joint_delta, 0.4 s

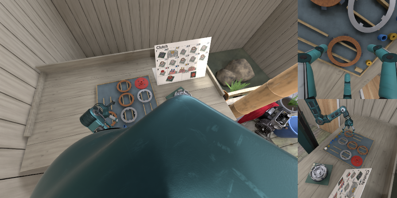R joints 3 1 119 -23 -86 -149, 420 -63 64, -1 -1 -100, -77 64 0, 116, tips 0 -66 153, 57 33 153, -58 33 153. Torso joints 721. Base. Head -53 63. Camera 69 -50 776, 28 -36 -89, -79 -61 0

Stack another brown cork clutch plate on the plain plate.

R496495481506527506501t500500500i500500500m500500500 B500500500 E501500
